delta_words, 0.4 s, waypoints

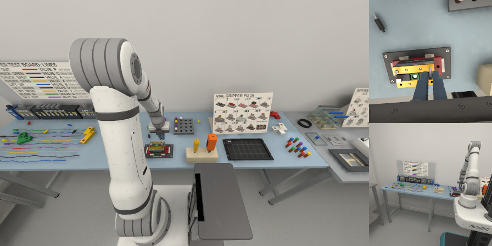R -140 612 467, 1 100 0, 100 -1 1, 8. Base. Head -90 46. Camera 738, 0 72 70, 100 0 0

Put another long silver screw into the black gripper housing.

R down 14 close 8 E501500
